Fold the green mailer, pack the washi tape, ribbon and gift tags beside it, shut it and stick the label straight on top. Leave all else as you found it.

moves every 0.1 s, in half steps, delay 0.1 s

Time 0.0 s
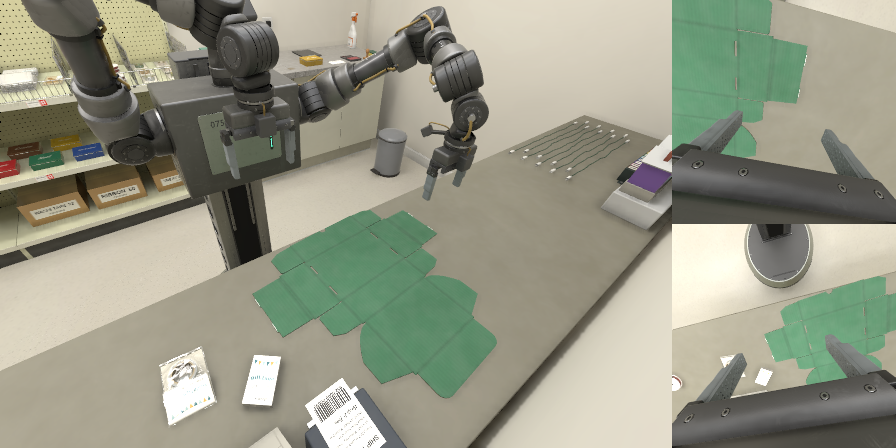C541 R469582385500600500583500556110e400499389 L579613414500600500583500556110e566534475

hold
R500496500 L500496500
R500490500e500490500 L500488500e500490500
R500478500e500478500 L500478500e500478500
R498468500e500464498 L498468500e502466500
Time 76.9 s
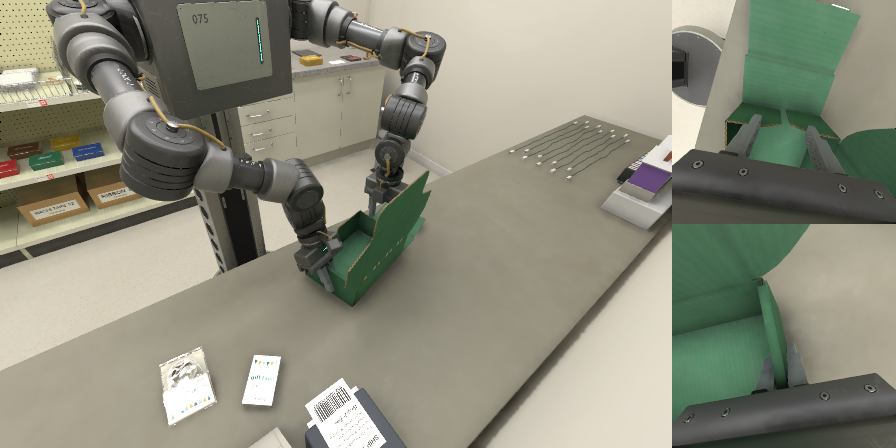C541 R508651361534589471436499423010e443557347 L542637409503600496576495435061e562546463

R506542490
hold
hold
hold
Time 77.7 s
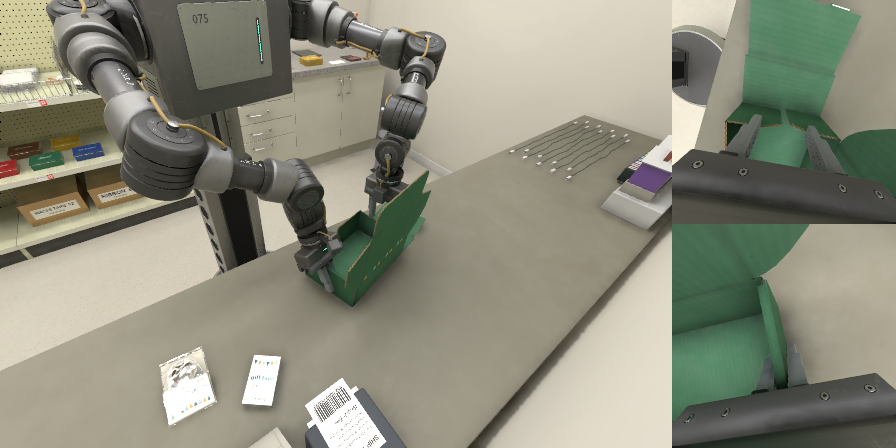C541 R508651361533590471436499423010e443557348 L542637409502600496576495435061e562546463

R508520490 L506492508504502500493e504480502
R508510490 L514476530498520498500e522464532
R508502490 L523466560490538496477
R506502494 L531476592482558494500
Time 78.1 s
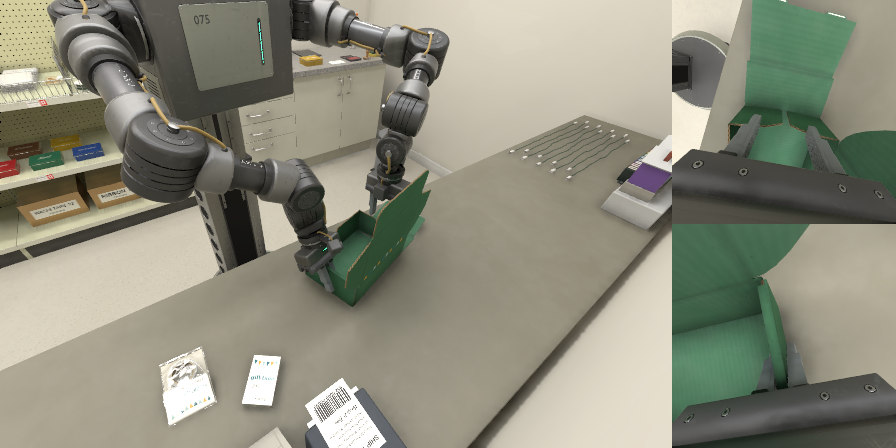C541 R508651361534590471436499423010e443556347 L543635412502600497573496432060e564542465

L539492606476570492481
L547506593474578490500
L553514569474580490487
L557522547474580490500
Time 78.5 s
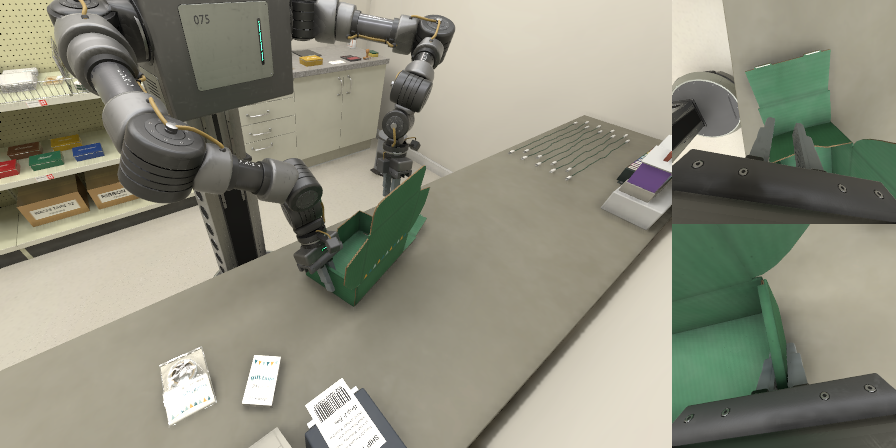C541 R508650361536588469437499423010e442556347 L550631431502598480534480408026e574540496

L560526535474580490486e497514616
L558530529474580490500e493510590
L554536527472580492500e491514566
L544558521472570500500e492526532
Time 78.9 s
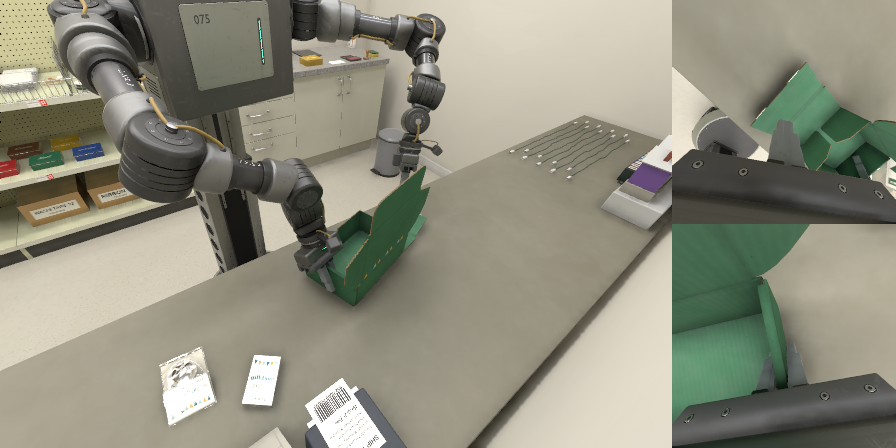C541 R508650361536588469437499423010e442556347 L562636440492593463478462410000e574543520

L532574518474558508500
L518570510480540510500
L508550504488524508500
L500526500494510504500
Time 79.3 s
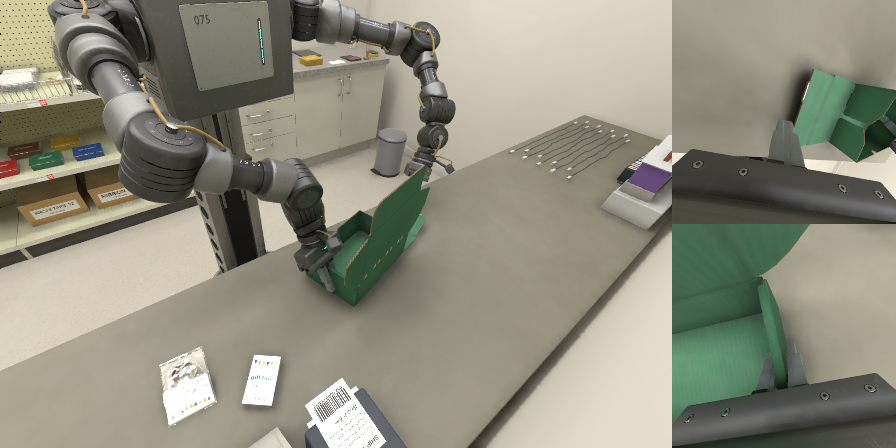C541 R508650361536588469437499423010e442556347 L569649444472584454447447434000e572550522

L500510500
hold
hold
hold
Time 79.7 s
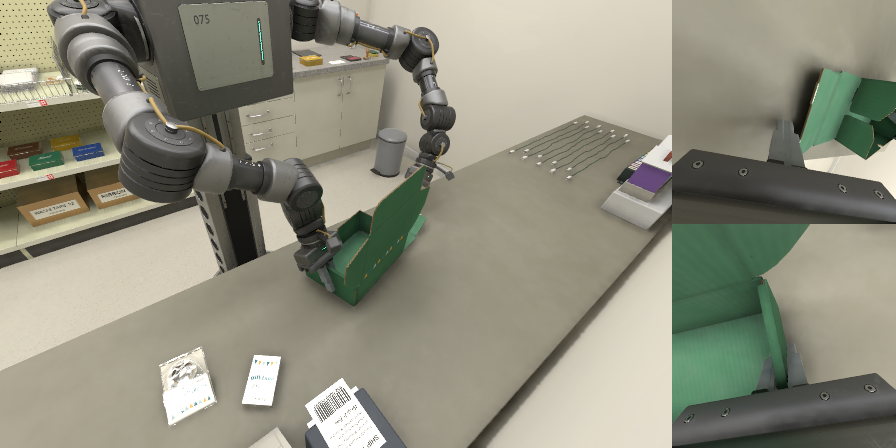C541 R508650361536588469437499423010e442556347 L569652445468583453445444438000e572552521

R502502498500500500500
hold
L500500500
hold
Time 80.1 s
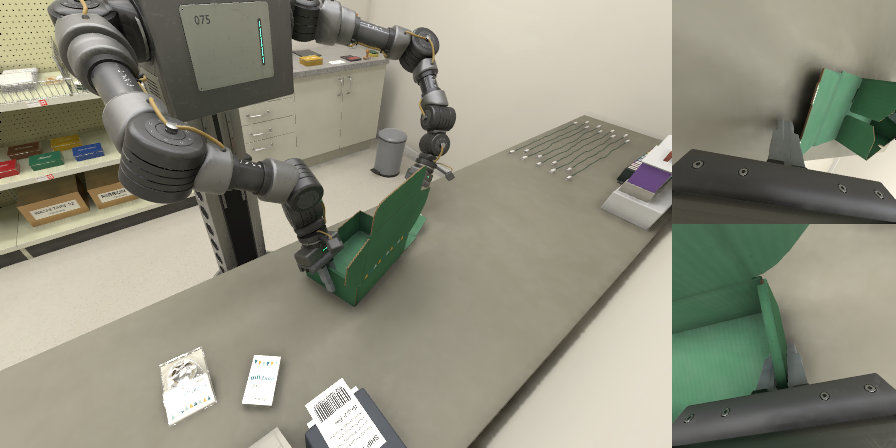C541 R508650360535589470437499423010e442556347 L569652444468583453445444438000e572552521

R500500500500500500500
hold
hold
hold
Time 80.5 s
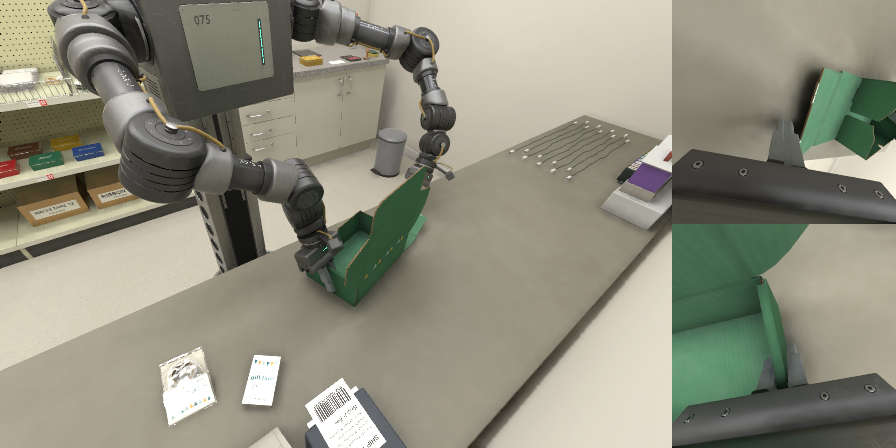C541 R508650360535589470437499423010e442556347 L569652444468583453445444438000e572552521

hold
hold
R500500500500500500510 L496504492502500502500
R500500500500500500505 L492506482
L486504476498500504500
